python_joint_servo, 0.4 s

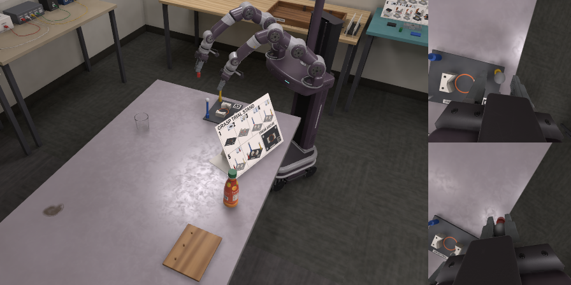R joints 13 32 15 80 -1 33 1, 586 -311 185, 33 -8 -94, -23 -97 0, 23. L joints -34 49 -3 89 14 25 -26, 505 -142 128, 23 -28 -93, -75 -66 1, 50. Torso joints 645. Base. Camera 1464 1490 1341, -36 -65 -67, -88 48 1
right.servo_j([0.224, 0.563, 0.263, 1.398, -0.013, 0.570, 0.019])
right.gripper.move(0.023)
left.servo_j([-0.598, 0.860, -0.053, 1.558, 0.248, 0.429, -0.458])
left.gripper.move(0.050)
torso.move(0.645)
base.move(0.000, 0.000, 0.000)

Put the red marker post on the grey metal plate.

right.servo_j([0.056, 0.533, 0.294, 1.447, -0.022, 0.532, 0.033])
right.gripper.move(0.000)
left.servo_j([-0.520, 0.652, -0.061, 1.716, 0.160, 0.518, -0.296])
